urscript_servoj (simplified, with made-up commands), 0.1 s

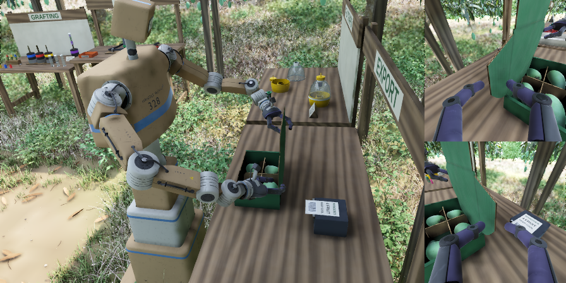R joints 55 43 -74 64 -15 27 147, 592 -221 178, 58 74 -34, 79 -61 0, 35, tips 0 -27 145, 0 25 146. L joints 42 29 -26 54 -52 11 113, 594 201 175, 58 -74 -34, -79 -61 0, 40, tips 0 28 146, 0 -28 147. Torso joints 585. Base. Camera 674 -1210 921, -25 83 -49, 97 24 -9
right: servoj([0.9655, 0.7510, -1.2908, 1.1092, -0.2541, 0.4681, 2.5586])
right: rq_move(184)
right: set_thumb([0.000, -0.027, 0.145])
right: set_index([0.000, 0.025, 0.146])
left: servoj([0.7360, 0.5022, -0.4561, 0.9489, -0.9019, 0.1882, 1.9677])
left: rq_move(175)
left: set_thumb([0.000, 0.028, 0.146])
left: set_index([0.000, -0.028, 0.147])
set_torso([0.585])
set_base([0.000, 0.000, 0.0000])

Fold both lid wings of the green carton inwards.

right: servoj([0.9556, 0.7181, -1.2834, 1.1212, -0.2455, 0.4217, 2.5544])
right: rq_move(175)
right: set_thumb([0.000, -0.027, 0.146])
right: set_index([0.000, 0.028, 0.147])
left: servoj([0.7218, 0.4865, -0.4497, 0.9755, -0.8873, 0.1604, 1.9774])
left: set_index([0.000, -0.027, 0.147])
